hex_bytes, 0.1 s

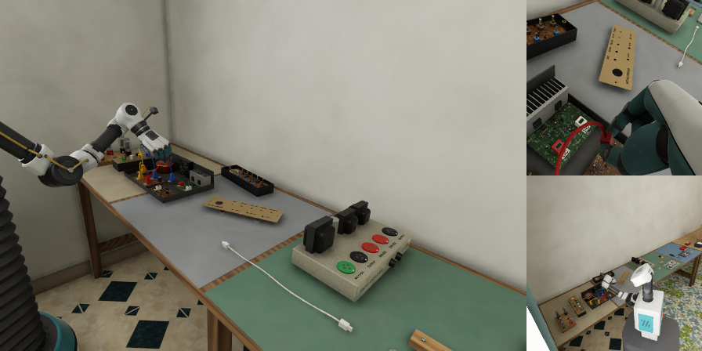R -368 376 1116, 17 95 28, 86 -1 -51, 1, tips 15 35 124, 16 58 126, 7 45 62, -10 42 56, -22 42 51. Base. Camera 522, 2 35 94, 100 -5 0

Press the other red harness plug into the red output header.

8437DC8507A18C98C9FFF800800800800800800800800800800800800800800800800800800
